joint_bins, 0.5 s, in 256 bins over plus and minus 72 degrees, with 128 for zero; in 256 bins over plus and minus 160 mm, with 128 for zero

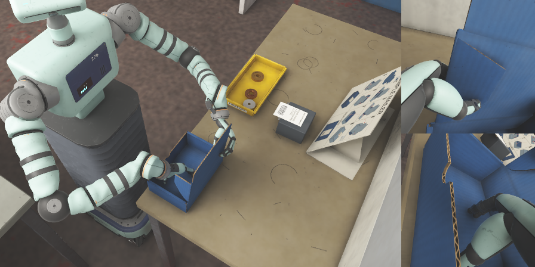R joints 51 43 -64 106 63 -59 38, 444 -53 913, 2 2 -100, 63 78 3, 81, tips 13 -10 102, 18 88 105, 4 91 105. L joints 39 33 -30 97 70 -56 87, 547 45 1041, -1 -87 -48, -98 -8 16, 7, tips 13 -32 103, 18 -50 105, 4 -52 104. Torso joints 329. Base. Camera 816 -519 2063, -29 48 -83, 85 52 0

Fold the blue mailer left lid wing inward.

128 128 128 128 128 128 128 227 128 128 128 128 128 128 129 127 128 128 128 128 128 128 128 128 16 128 131 129 128 127 128 128 127 128 128 128 128 128
